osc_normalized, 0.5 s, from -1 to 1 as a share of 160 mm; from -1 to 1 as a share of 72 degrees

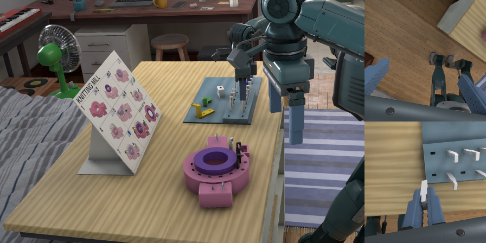R 317 -378 109, 3 -1 -100, -21 -98 0, 8. L 387 331 388, 0 0 -100, 0 -100 0, 110. Base. Camera 608 1077 800, -5 -89 -46, -99 11 -10

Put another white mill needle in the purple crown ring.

[0.302, 0.606, 0.135, -0.004, 0.002, 0.465, 0.90, 0.000, 0.000, 0.000, 0.000, 0.000, 0.000, -1.00, 0.000, 0.000, 0.000]
